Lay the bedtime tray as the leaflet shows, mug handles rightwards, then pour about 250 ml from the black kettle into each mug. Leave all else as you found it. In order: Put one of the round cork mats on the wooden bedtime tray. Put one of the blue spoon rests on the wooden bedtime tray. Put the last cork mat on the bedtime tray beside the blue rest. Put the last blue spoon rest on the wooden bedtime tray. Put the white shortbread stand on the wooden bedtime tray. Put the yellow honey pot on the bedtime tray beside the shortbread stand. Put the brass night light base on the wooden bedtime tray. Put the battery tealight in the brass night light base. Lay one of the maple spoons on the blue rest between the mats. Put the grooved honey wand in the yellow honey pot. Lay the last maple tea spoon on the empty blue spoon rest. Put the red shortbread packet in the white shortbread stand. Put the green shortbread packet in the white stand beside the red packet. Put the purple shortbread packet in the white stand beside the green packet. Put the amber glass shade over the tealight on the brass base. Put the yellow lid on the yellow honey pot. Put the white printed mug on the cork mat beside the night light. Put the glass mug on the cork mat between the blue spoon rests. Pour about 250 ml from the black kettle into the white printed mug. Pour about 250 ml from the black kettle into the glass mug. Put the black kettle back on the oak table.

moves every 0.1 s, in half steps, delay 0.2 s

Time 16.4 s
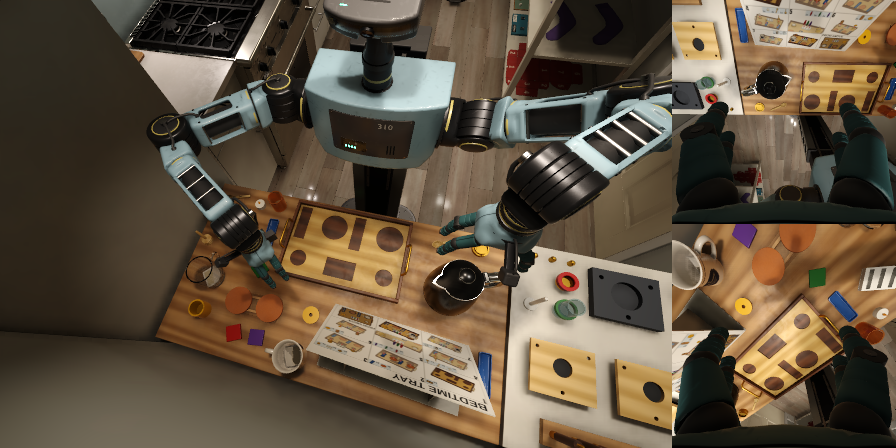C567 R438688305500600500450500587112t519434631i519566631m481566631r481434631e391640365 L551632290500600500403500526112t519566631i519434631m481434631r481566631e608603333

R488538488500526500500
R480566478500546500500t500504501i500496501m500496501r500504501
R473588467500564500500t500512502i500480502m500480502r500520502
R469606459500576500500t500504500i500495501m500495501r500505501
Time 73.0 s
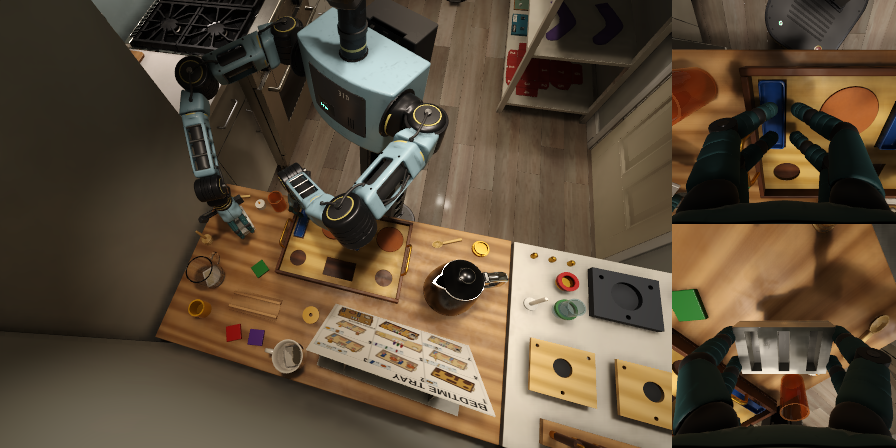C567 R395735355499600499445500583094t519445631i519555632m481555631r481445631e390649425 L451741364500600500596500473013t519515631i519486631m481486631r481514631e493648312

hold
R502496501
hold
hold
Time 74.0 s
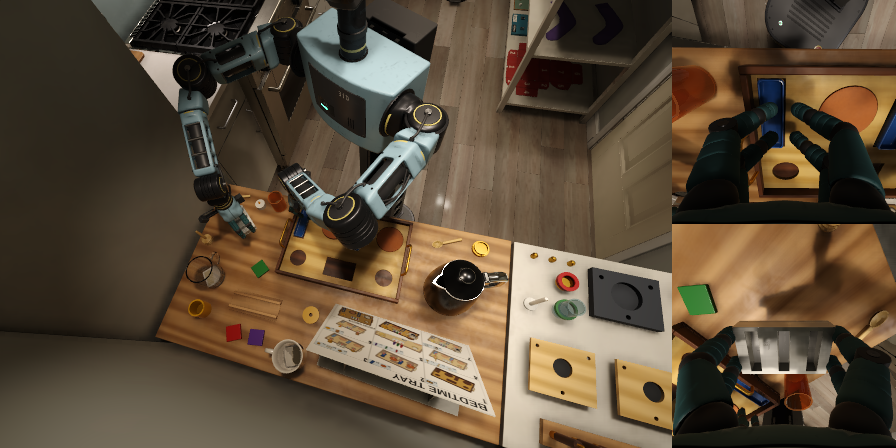C567 R397732351500600499443500582094t519445631i519555632m481555631r481445631e389648418 L452741362500600500597500475013t519515631i519486631m481486631r481514631e497648310

B523508563
B525509570
B526509573
B526510573
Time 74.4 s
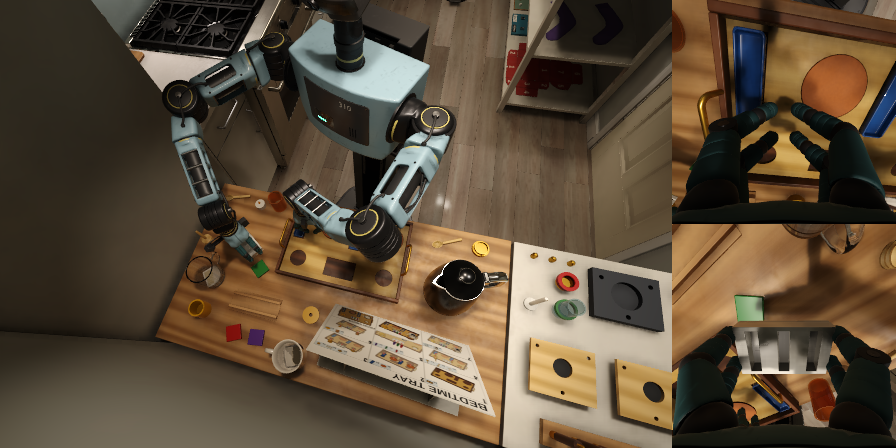C567 R405732328500600500432500573094t519445631i519555632m481555631r481445631e387648397 L458741347500600500599500489013t519515631i519486631m481486631r481514631e508648303

B526509571
B524508565
B520507556
B516506546
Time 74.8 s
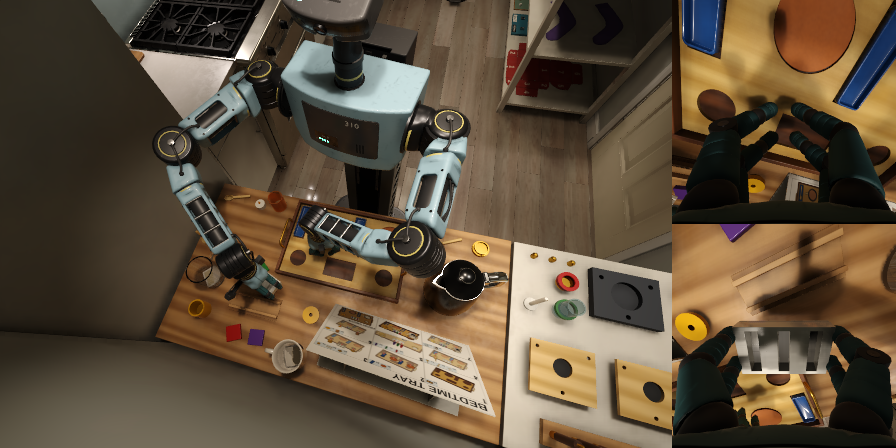C567 R423732297500600500418500557094t519445631i519555632m481555631r481445631e390648361 L470741327500600500599500511013t519515631i519486631m481486631r481514631e528648295

B512504533
L501498506 B507502518
Le497496501
hold
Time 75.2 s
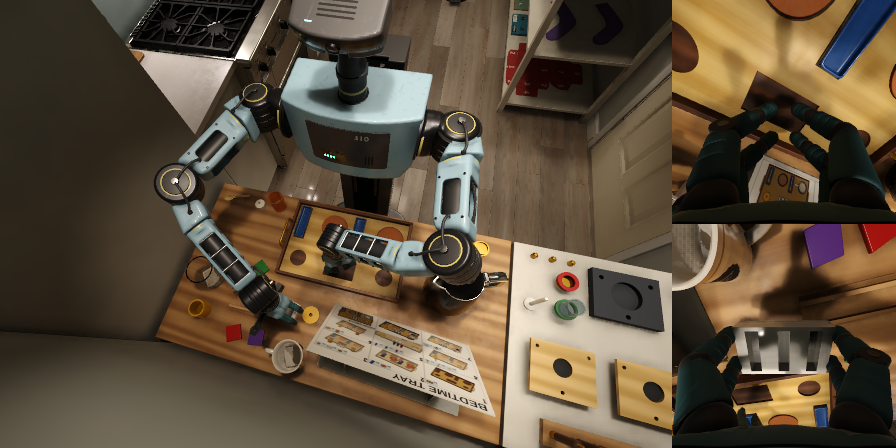C567 R439732278500600500410500544094t519445631i519555632m481555631r481445631e397647336 L481741315500600500597500526013t519515631i519486631m481486631r481514631e544648292

hold
hold
hold
L511478490
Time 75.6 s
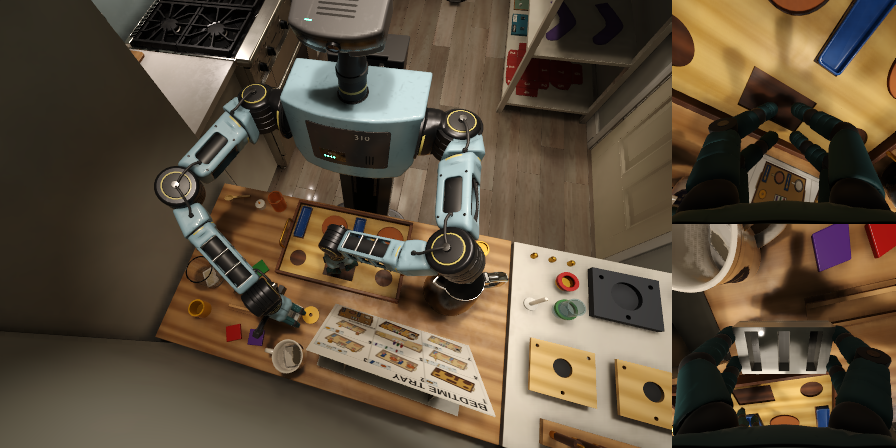C567 R439732279500600499410500543094t519445631i519555632m481555631r481445631e397647336 L481741315500600500597500526013t519515631i519486631m481486631r481514631e543647292

L520454482
L536420468
R504498505 L548396457
R517500518500498500500 L556376448
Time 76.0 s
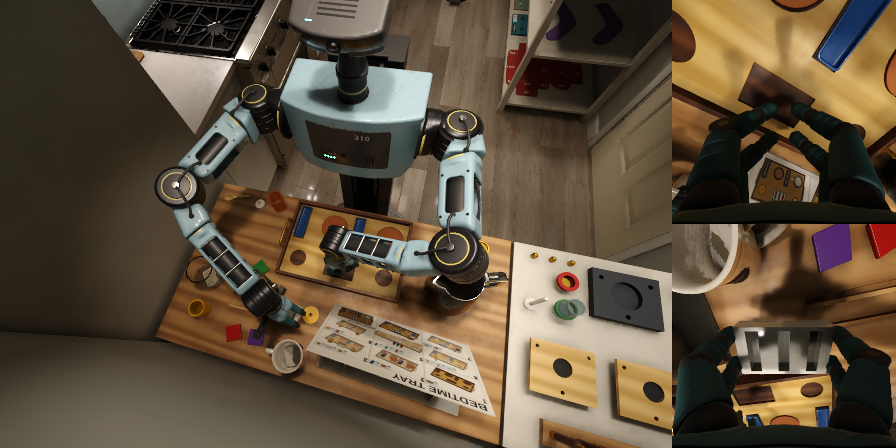C567 R439732278500600500410500543094t519445631i519555632m481555631r481445631e397647336 L483737313500600500597500526013t519515631i519486631m481486631r481514631e548643292

R536504534500496500500 L559368442
R560510556500492500500 L559362442
R580514573500488500500 L559362442
R595516587500486500500 L557368446e585448534
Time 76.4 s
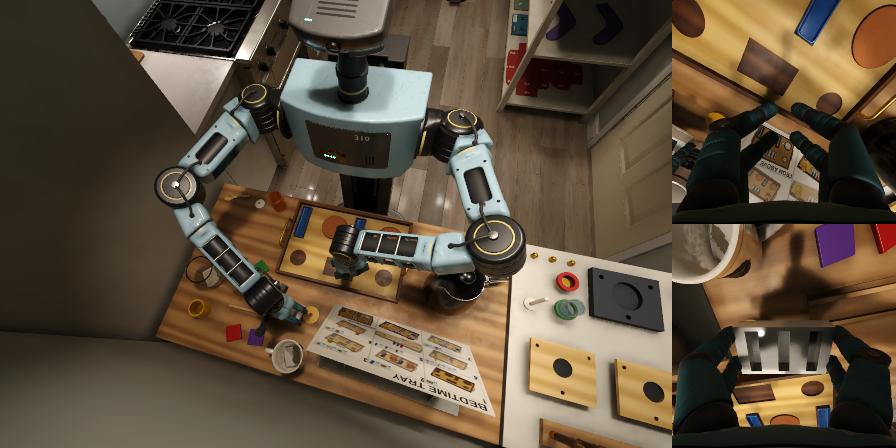C567 R442733281500600500409500542094t519445631i519555632m481555631r481445631e397647336 L492717304499600500597501526013t519515631i519486631m481486631r481514631e564632294

R602518594500486500500 L555378449e571456534
R606520598501486498500 L544400459
R606520598503488499500 L532426471
R601518595503488499500 L518456483
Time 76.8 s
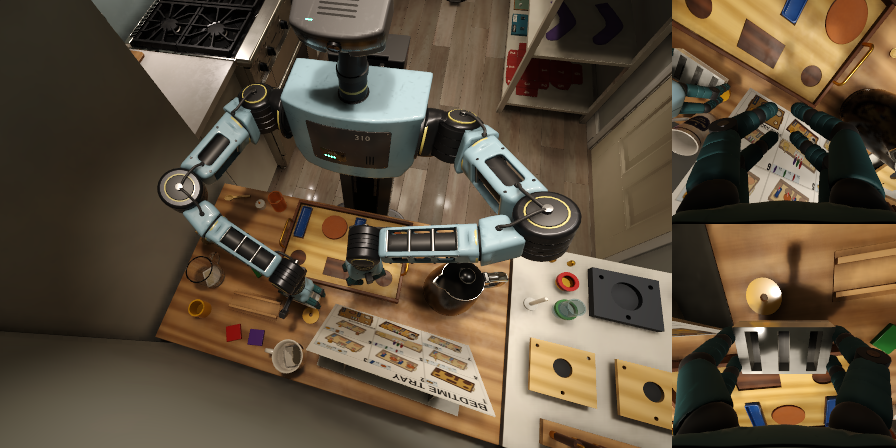C567 R457736295499600499406500535094t519445631i519555632m481555631r481445631e401648333 L501696295499600500597501526013t519515631i519486631m481486631r481514631e577624299

R592518587501488498500
R572522570501490498500 L503492499
R553528551
R531532533500496500500
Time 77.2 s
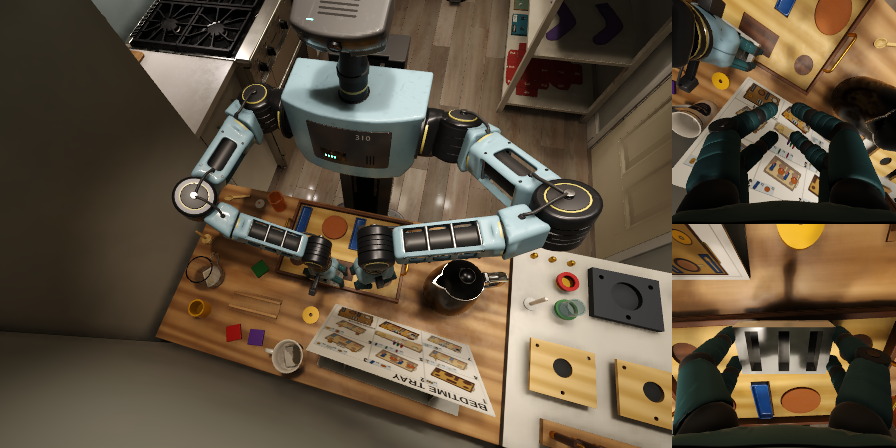C567 R472739308499600500404500530094t519445631i519555632m481555631r481445631e407650330 L504689292500600500597500526013t519515631i519486631m481486631r481514631e580623301

R516532517e521514492
R506524509
hold
hold
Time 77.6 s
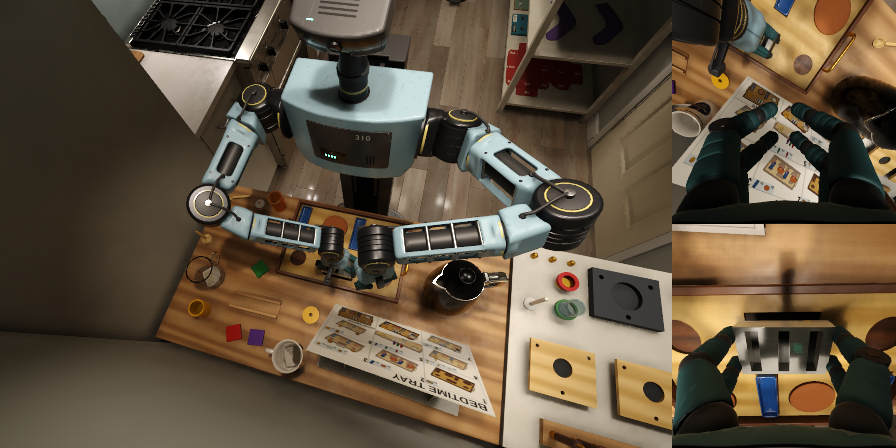C567 R479745315500600500404500527094t519445631i519555632m481555631r481445631e413654327 L504689292500600500597500526013t519515631i519486631m481486631r481514631e580623301

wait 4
R498496503 L498500503
hold
hold
hold
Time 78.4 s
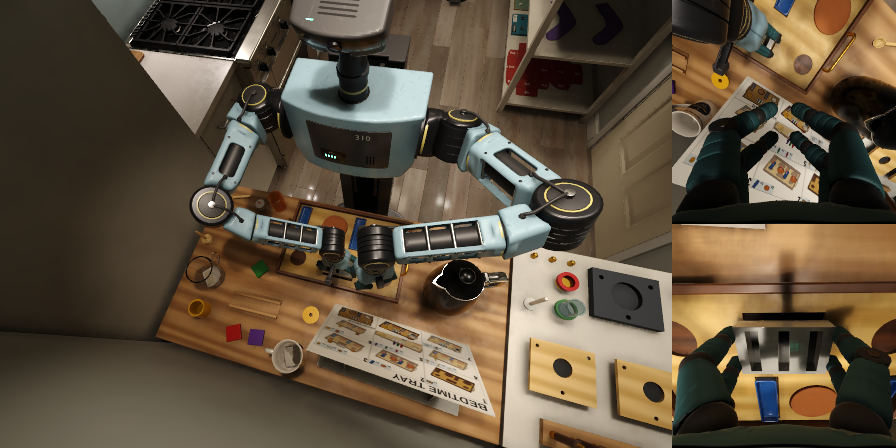C567 R479746315500600500404500526094t519445631i519555632m481555631r481445631e413654327 L504689292500600500597500526013t519515631i519486631m481486631r481514631e579623301

hold
R498510499
R497520498
R497524498
R497522501
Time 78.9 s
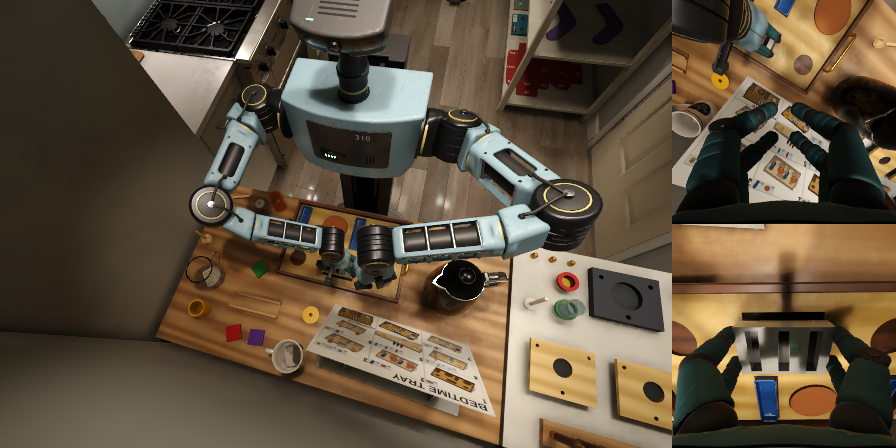C567 R479747315500600500404500527094t519445631i519555632m481555631r481445631e413655328 L504689292500600500597500526013t519515631i519486631m481486631r481514631e579623301

R499518502
R499516502
hold
hold
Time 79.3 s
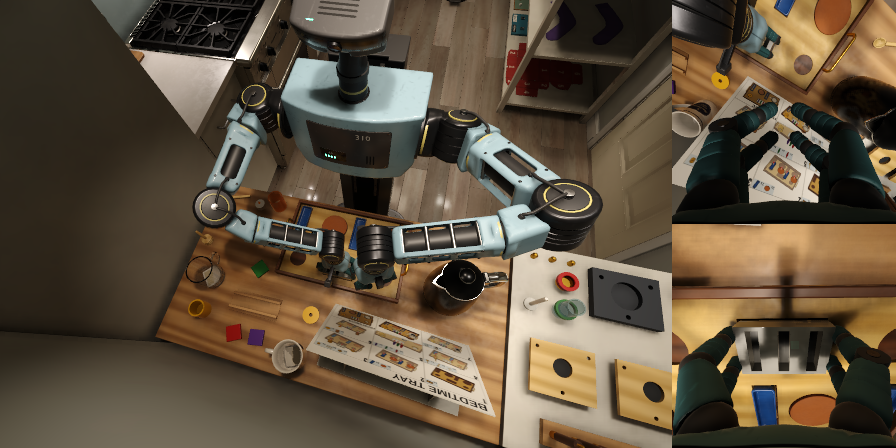C567 R478750315500600500404500527094t519445631i519555632m481555631r481445631e414657328 L504689292500600500597500526013t519515631i519486631m481486631r481514631e579623301

hold
R499500502501500498500
hold
hold
